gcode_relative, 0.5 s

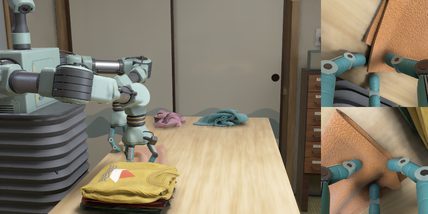R 468 -119 841, 0 0 -100, -94 -34 0, 46, tips 0 -31 146, 27 15 147, -26 15 147. L 356 114 837, 8 -3 -100, 91 -41 8, 34, tips 0 26 146, 21 -12 146, -22 -13 145. Base. Camera 779 -1281 1290, -19 96 -20, 98 19 -3

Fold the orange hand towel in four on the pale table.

T1 G91 G1 X0.0 Y0.0 Z0.0 A0.0 B0.0 C0.0 S46.2
T1 M100 (thumb) 0.0 -0.4 1.0
T2 G91 G1 X4.0 Y-2.6 Z-0.3 A-0.4 B-1.3 C0.3 S0.0
T2 M100 (thumb) 0.0 -23.6 -10.0
T2 M100 (index) -27.0 16.5 -15.4
T2 M100 (middle) 27.8 16.4 -15.9
